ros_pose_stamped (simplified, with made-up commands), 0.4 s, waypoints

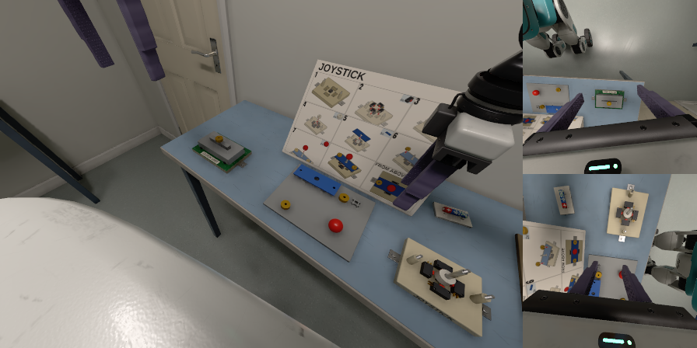R 450 -122 161, -1 -1 -100, -98 21 1, 57. L 355 415 329, 0 0 -100, 0 100 0, 128. Base. Camera 140 36 444, 59 30 -75, 45 -89 0
right_pose: {position: {x: 0.4501, y: -0.1220, z: 0.1614}, orientation: {x: 0.629, y: -0.778, z: -0.001, w: 0.006}}
right_gripper: {position: 0.0570}
left_pose: {position: {x: 0.3548, y: 0.4153, z: 0.3295}, orientation: {x: -0.001, y: 1.000, z: 0.000, w: 0.000}}
left_gripper: {position: 0.1280}
base: {forward: 0.0000, left: 0.0000, turn_left: 0.000}

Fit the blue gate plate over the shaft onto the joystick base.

right_pose: {position: {x: 0.5202, y: 0.0227, z: 0.1549}, orientation: {x: 0.632, y: -0.775, z: 0.000, w: 0.002}}
left_pose: {position: {x: 0.3547, y: 0.4151, z: 0.3296}, orientation: {x: -0.001, y: 1.000, z: 0.000, w: 0.000}}
